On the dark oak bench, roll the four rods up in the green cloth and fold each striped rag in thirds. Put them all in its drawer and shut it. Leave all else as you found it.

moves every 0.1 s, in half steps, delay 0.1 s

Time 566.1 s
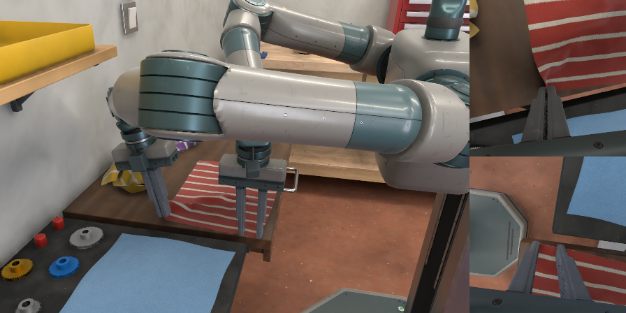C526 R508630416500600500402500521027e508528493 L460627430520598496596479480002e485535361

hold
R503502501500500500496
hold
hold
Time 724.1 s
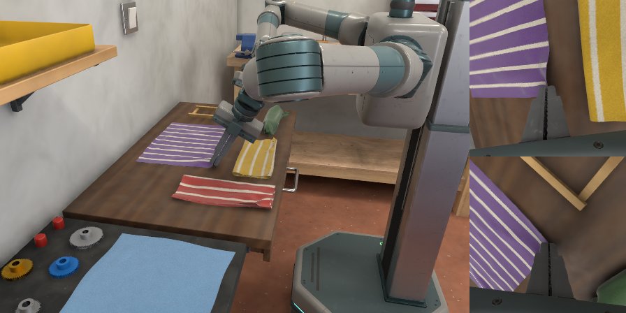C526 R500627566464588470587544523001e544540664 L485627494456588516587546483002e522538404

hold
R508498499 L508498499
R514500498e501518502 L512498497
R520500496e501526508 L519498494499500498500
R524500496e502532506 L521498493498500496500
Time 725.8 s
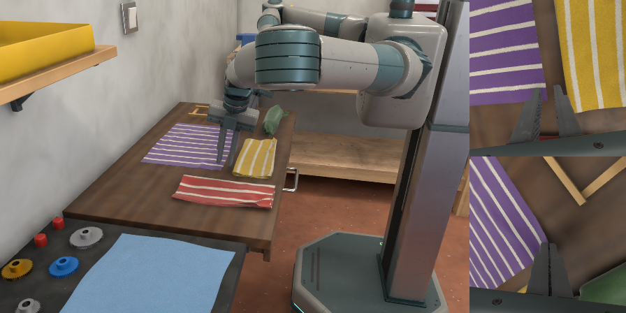C526 R505627565462590477578544544001e541543661 L492627492484598511596518480020e522534407

hold
hold
L502498499
hold
L501498497
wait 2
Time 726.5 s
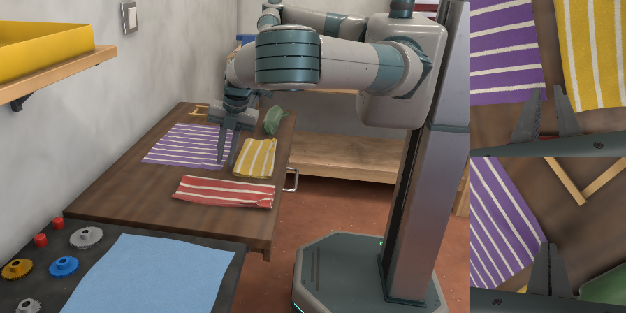C526 R505627565462590477578544544001e541543661 L492627492484598511596518480020e522534406

hold
hold
R503498501507494501500e493486488 L501482502498496496500
R503498501514486503500 L501468502499492492500
R500498500520478507500 L499454503499486487500
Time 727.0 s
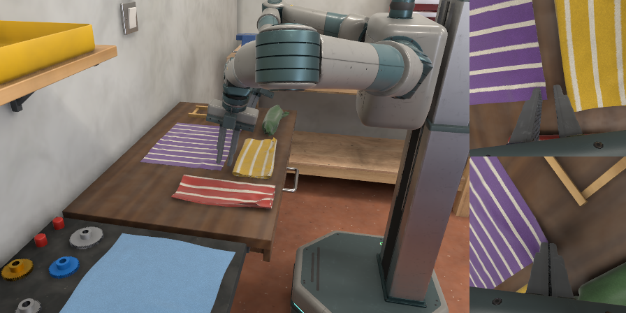C526 R505627565463590478576543548001e540542660 L492625492486598510597516482020e522533407

R500498500525474507500 L497450503498482486500e495470515
R501498502526472506500 L491454510499478487500e490468524
R503498501526472506500 L484464520501474491500
R503498501529470507500e478464457 L473472535500468494500
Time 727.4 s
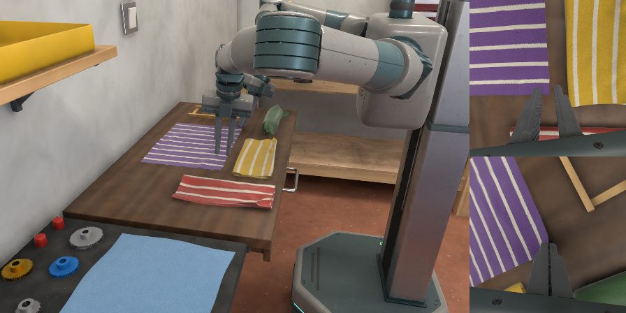C526 R505627565462591485568539563001e537538655 L491618493492599509599509492020e522529408

R503500501531468507500 L463474552500464494500
R500498500531464507500 L453476568498460494500
R500498500530464505500e481464449 L445480580498458494506
R500498500529466503500 L439482593498456496500
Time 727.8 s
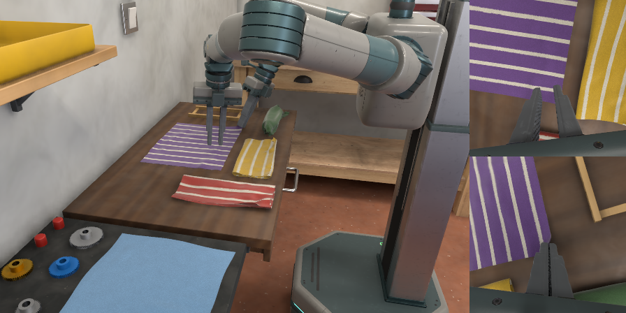C526 R505628564461592494550527582001e533531646 L483614503494600506599505516023e514524421

R500498500529468503500 L435482599497454497500
R502498499525472503500 L437484603497452499500e449482626
R502498499522476501500 L438486604497452499500e454486628
R503498501518482501500 L443490602497454499500e461492623
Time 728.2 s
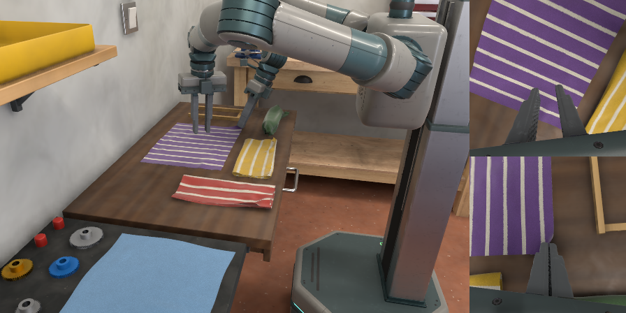C526 R505627564460592500537516592001e531527640 L473612517495600503592503538026e507521436

R501498502512486502500 L448492598500454500500e467498618
L453498596500456500500
R502498499503496501500 L460506595500454500500
L463514598498452501500
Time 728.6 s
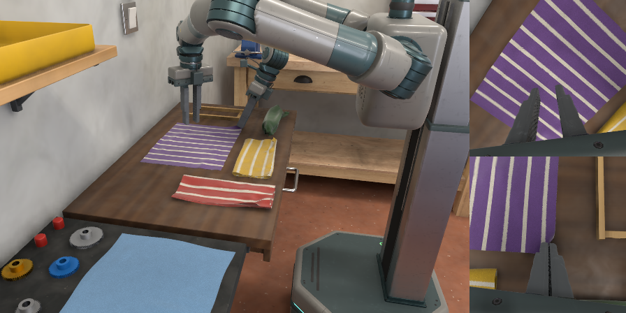C526 R504627564459591503529510595001e530524636 L463612535496600500577503564026e500520460

L465522602498450501500
L465530603498450501500e484532628
L468536605500450500500e489540628
L470538604500452500500e495544628
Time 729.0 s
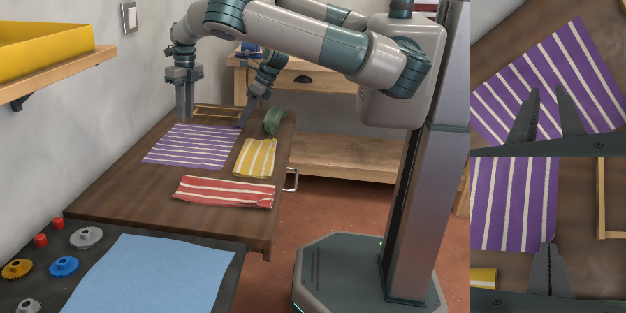C526 R504627564459591504529509595001e530524635 L457616552497600498556503583026e497525481

L473538600501454502500
L473538591499456503500
L478536581499460503500
L481530569499466503500
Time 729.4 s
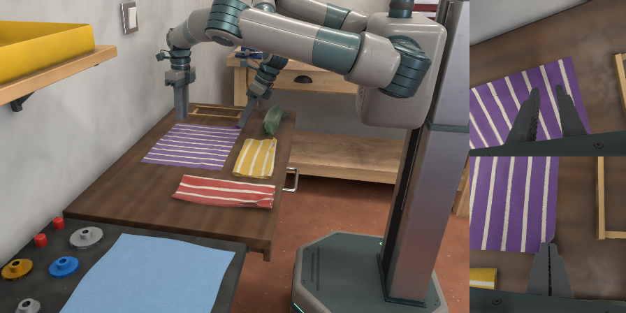C526 R505627564459591504529509595001e530524635 L452623568498600496532504594026e497533500

L486522554501474502500
L492512534501484502500
hold
L500500504
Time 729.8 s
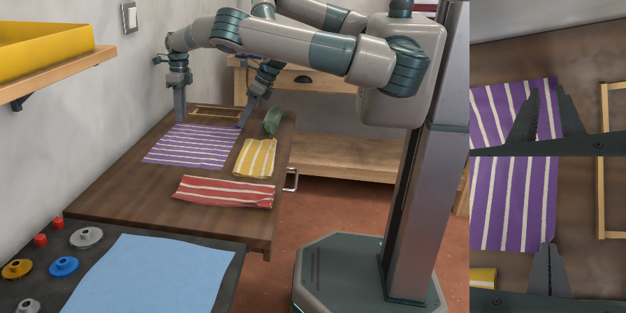C526 R505627564459591504529509595001e530524635 L450626575498600496521504598026e499538509

hold
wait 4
R501498497 L503498497
hold
hold
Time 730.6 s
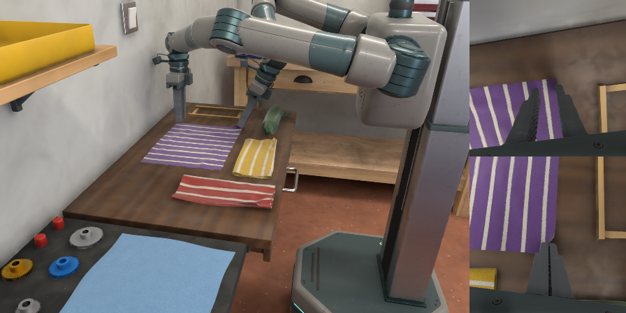C526 R504627564459591504529510595001e530524635 L450626575498600496521504598026e499538509

hold
L502504499
L503510501
L502518504499500498500
L502522504
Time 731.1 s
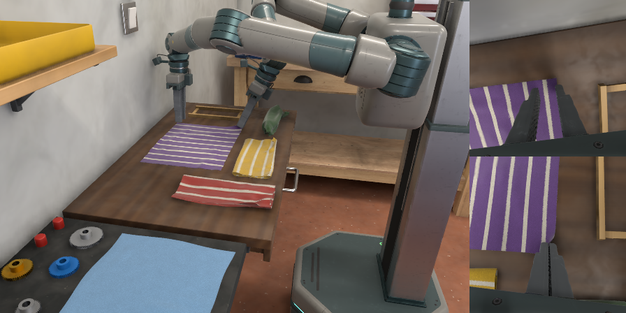C526 R504627564459591504529510595001e530524635 L450627576498600496521504598026e499540510

L502520504499500498500
L502516504
hold
hold
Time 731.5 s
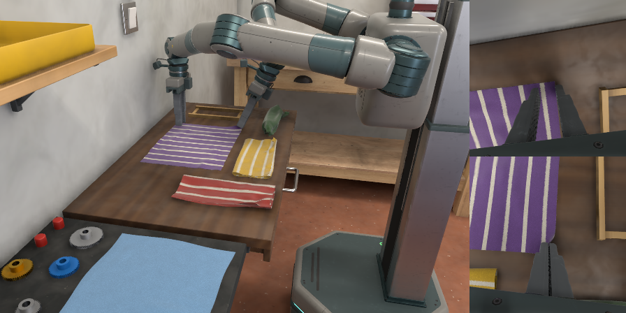C526 R504627564459591504529510595001e530524635 L450630576499600496521505598026e499542511

hold
L502504499500500500497
hold
L502504499500500500495
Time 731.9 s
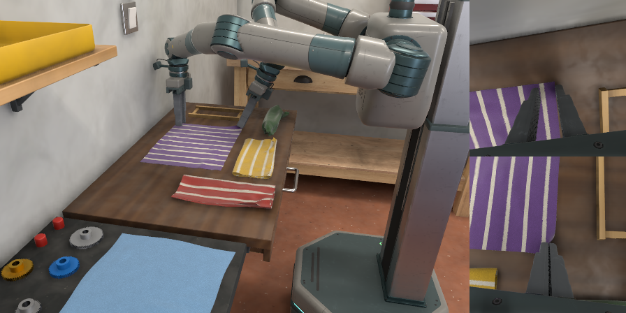C526 R504627564459591504529510595001e530524635 L450631577499600496521504598022e499543512

L503502497
L502502495500500500496
L501502493
L501502491500500500496
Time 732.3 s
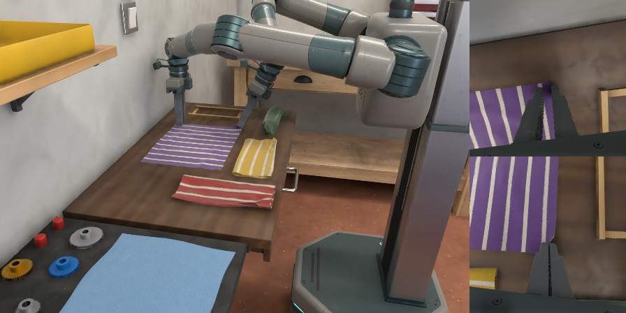C526 R504627564459591504529510595001e530524635 L450631577499600496521504598013e499542511

L500502489
L500502489500500500497
L499502487
L501502487500500500495e498502501
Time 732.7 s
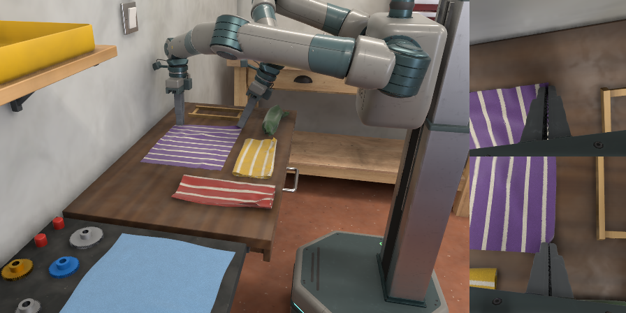C526 R504627564459591504529510595001e530524635 L450631575499600496521504598003e498542510

hold
L501502491
hold
L502502495
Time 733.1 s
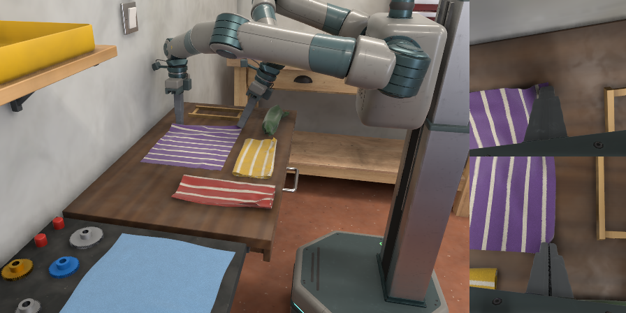C526 R504627564459591504529510595001e530524635 L450631574499600496521504598000e498541510

hold
hold
L502498495
L502496495502500499500
L501490493504500498500
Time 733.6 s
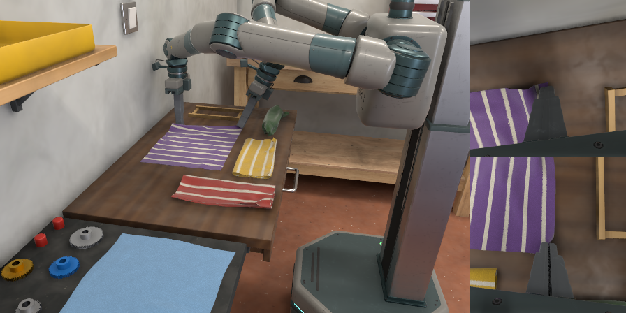C526 R504627564459591504529510595001e530524635 L450631574499600496521504598000e498541509

L501484491506500498500
L501480493
L501482493504500500500
L502488495
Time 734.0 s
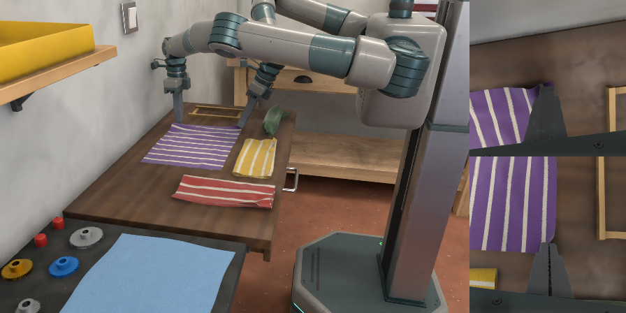C526 R504627564459591504529510595001e530524635 L449629573500600499521501598000e498540506

hold
L502496499502500499500
hold
hold
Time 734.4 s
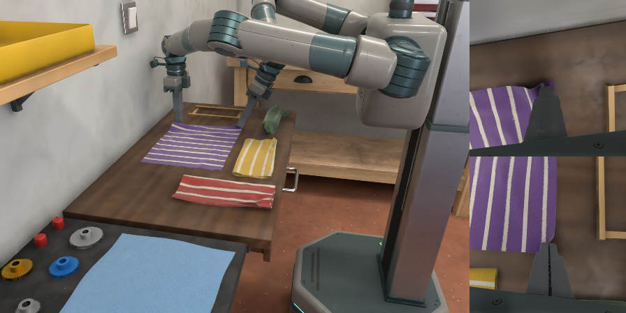C526 R504627564459591504529510595001e530524635 L449628573500600500521500598000e497539505

hold
hold
hold
hold
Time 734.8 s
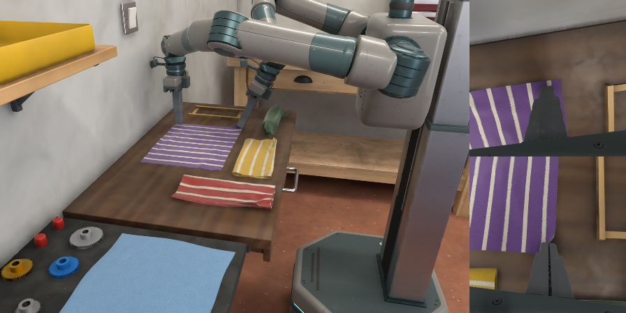C526 R504627564459591504529510595001e530524635 L449628573500600500521500598000e497539505

L502500499498500501510
L503500501498500501518
L503500503496500502500
L504500505496500502508
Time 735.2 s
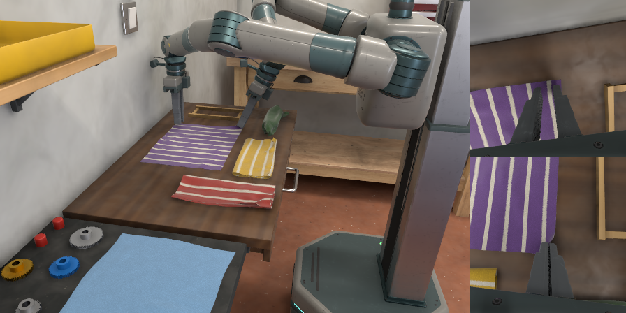C526 R504627564459591504529509595001e530524635 L449628573500600499521501598018e498539506

L504502505496500502500
L503502503496500500500
L503504501
L502506499
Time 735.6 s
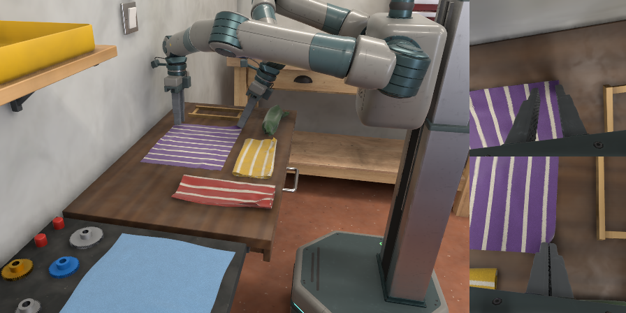C526 R504627564459591504529510595001e530524635 L450629574500600497521503598026e498540509

L502510499
L504512498
L504512498
L504510498
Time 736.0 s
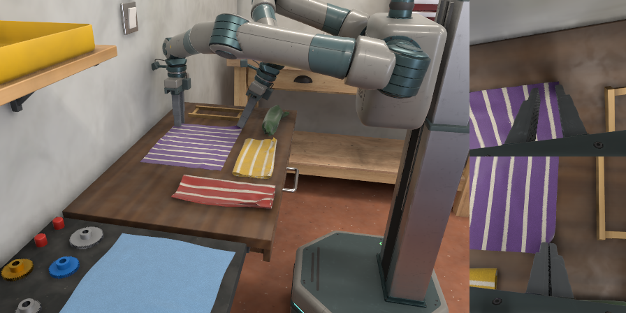C526 R504627564459591504529510595001e530524635 L450630574500600496521504598026e498542509

hold
hold
hold
L503504497502500499500
L503502497502500499497
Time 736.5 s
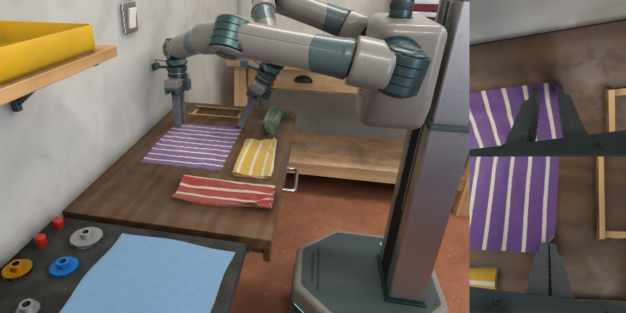C526 R505627564459591504529509595001e530524635 L450631574500600497521503598026e498542509

hold
L501502497502500499497
hold
L501502497500500500497
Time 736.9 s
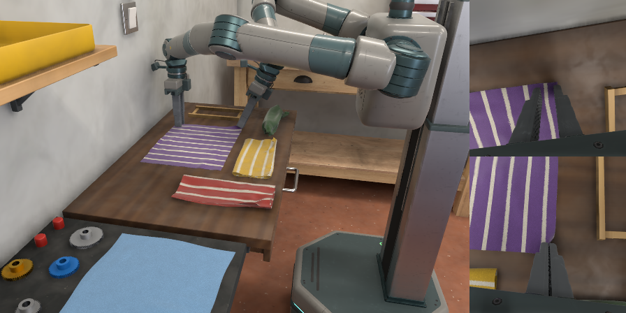C526 R504627564459591504529510595001e530524635 L450631574500600498521502598020e498542508

hold
L503502497500500500497
L502502495
L501502493500500500497
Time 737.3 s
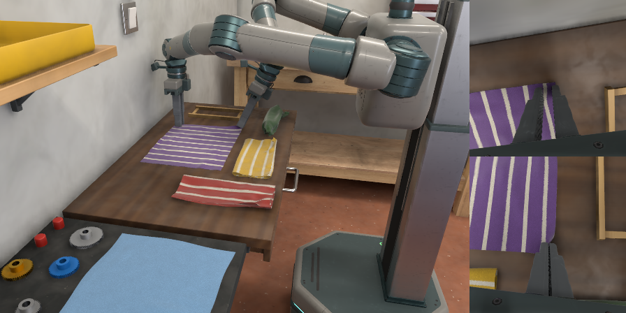C526 R504627564459591504529510595001e530524635 L450631574500600498521502598014e498542507

L501502491
L500502489500498500497
L500502489
L500502489502500499497
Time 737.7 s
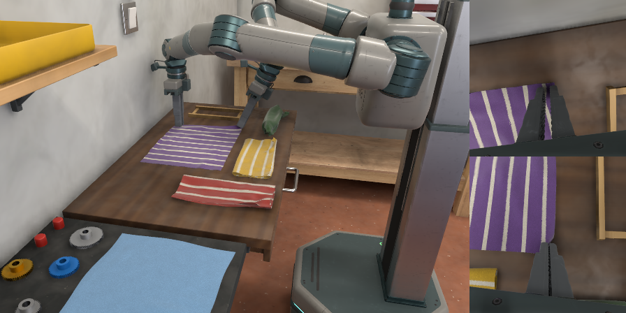C526 R504627564459591504529510595001e530524635 L449631573500600499521501598009e497542507

L500502489
L501502491502500499495
L501502493
L502502495
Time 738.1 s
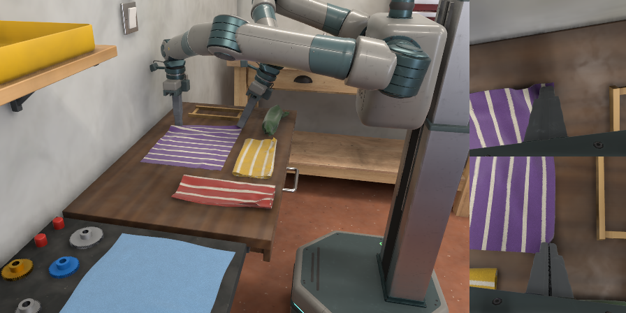C526 R504627564459591504529510595001e530524635 L449631572500600500521500598000e497542504

L502502495
hold
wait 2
L502498495
L502494495e503496503
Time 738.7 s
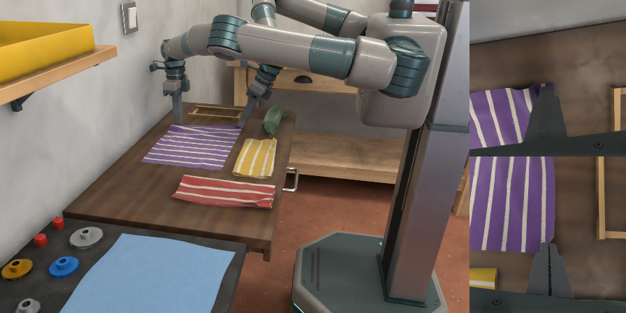C526 R504627564459591504529510595001e530524635 L449631572500600500521500598000e497542504

L501490493
L500484494
L502482495
L502482495
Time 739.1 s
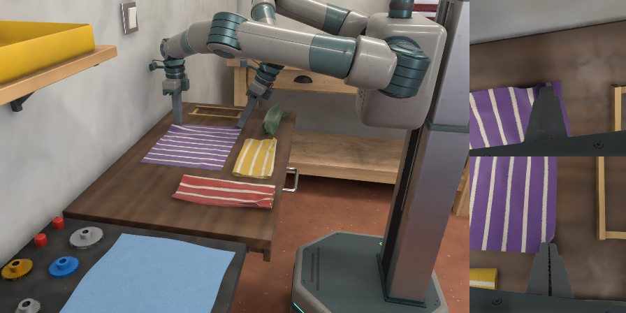C526 R504627564459591504529510595001e530524635 L449629571501600500521500598000e497540504

hold
hold
hold
hold
L504498505498500501510
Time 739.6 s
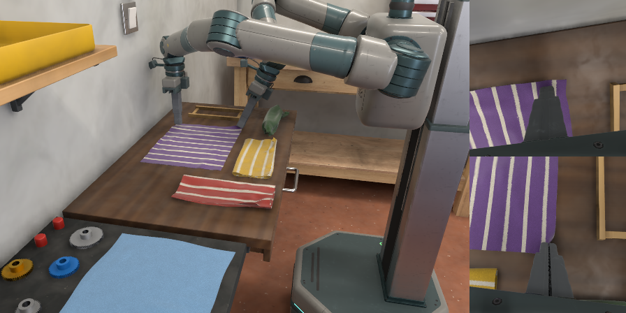C526 R504627564459591504529510595001e530524635 L449628570501600500521500598000e497539503

L505500511496500502520
L509500520494500502500
L510500524493500503510
L512502523493500503500
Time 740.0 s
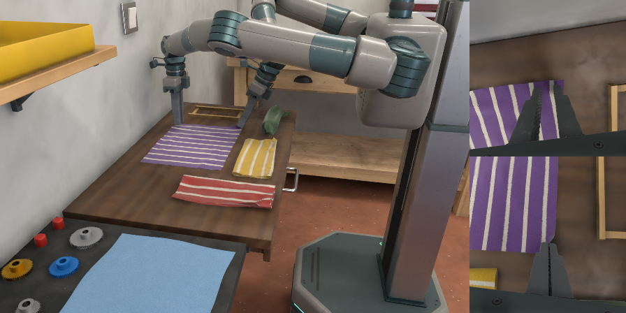C526 R504627564459591504529509595001e530524635 L449628572500600498521502598020e498539506

L510502518
L506504510496500502500
L504506505
L503510501
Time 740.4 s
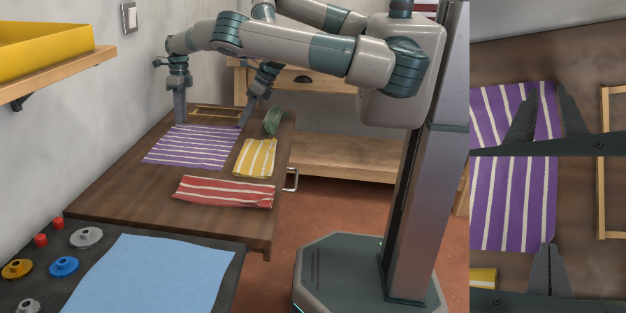C526 R504627564459591504529510595001e530524635 L451629576499600494521506598030e499541512

L502512499
L502510499
L502508499
hold
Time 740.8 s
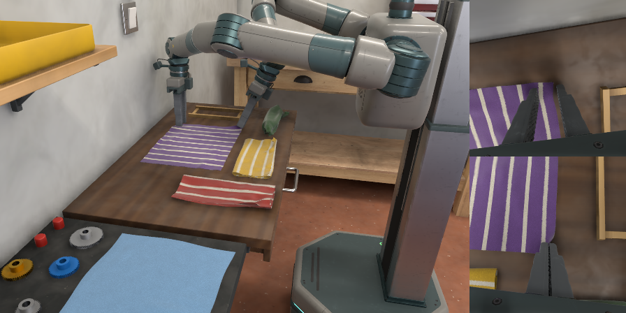C526 R504627564459591504529510595001e530524635 L451631576499600494521506598030e499542512

hold
hold
L503504497500500500496
L502504495500500500493
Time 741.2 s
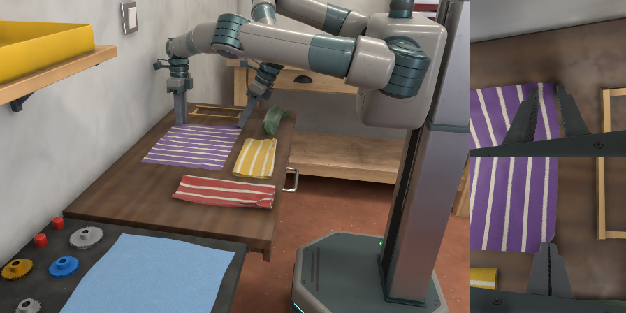C526 R505627564459591504529510595001e530524635 L451631576499600494521506598029e499542512

L501502493
L500502489498500501496
L500502489
L499502487498500501496
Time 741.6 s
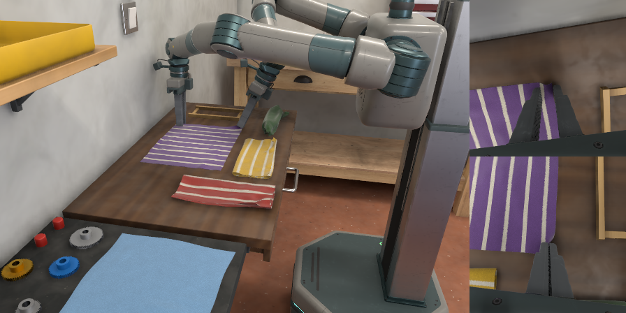C526 R504627564459591504529510595001e530524635 L451631576499600495521506598020e499542511

hold
L500502489500500500497
hold
hold
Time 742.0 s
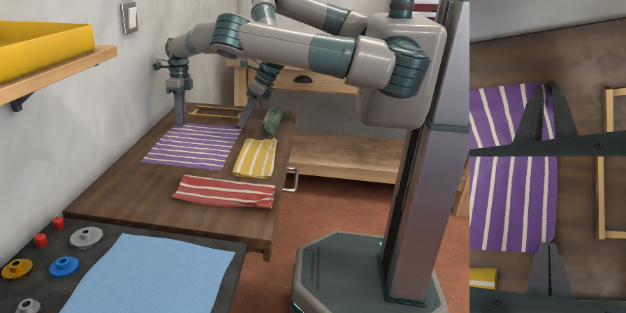C526 R504627564459591504529510595001e530524635 L450631574499600494521506598013e499542510

hold
hold
L502502495500500500497
L501502493500500500494
L501500491
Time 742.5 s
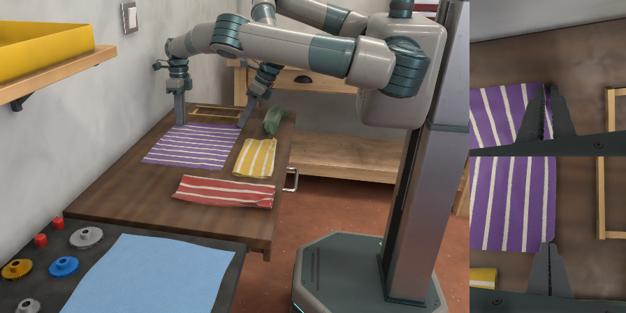C526 R504627564459591504529510595001e530524635 L450631574499600494521506598010e499542510

L501500491500500500495
L500500489
L501500491
hold
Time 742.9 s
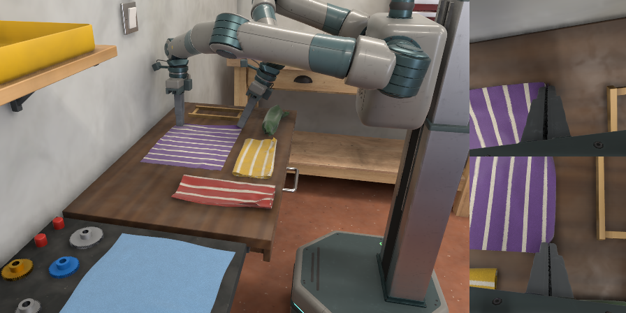C526 R504627564459591504529510595001e530524635 L450631573499600494521506598002e498541509

hold
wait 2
L503496497
L502492495502500499500
L502488495506500498500
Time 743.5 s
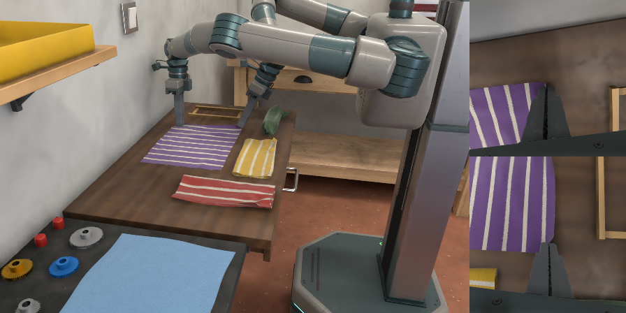C526 R504627564459591504529510595001e530524635 L450631573499600494521506598002e498541508

L500482494508500499500e496492484
L500480494508500499500
L500482494508500499500
hold
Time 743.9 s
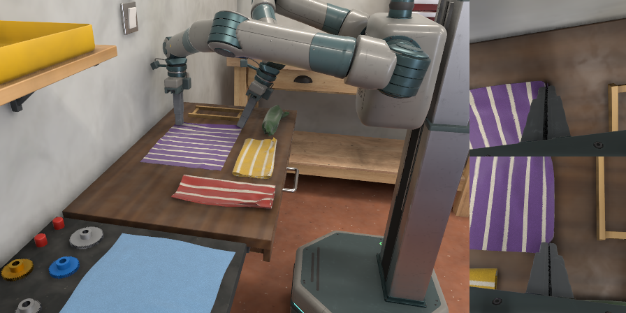C526 R504627564459591504529510595001e530524635 L450628572499600498521502598002e497539505

hold
hold
hold
R500494494502500499500 L501492493
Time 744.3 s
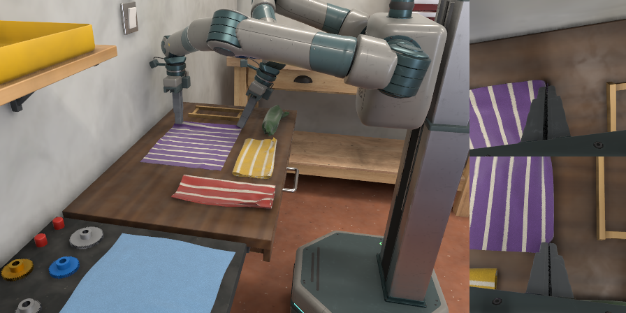C526 R504627564459591504529510595001e530524635 L450628572500600500521500598002e497538504

R499486487 L502486488
R498478479504498498500 L499478483503500501500
R496472476506498498500e498472468 L498474479504500500500
R497466471507498497500 L498470475
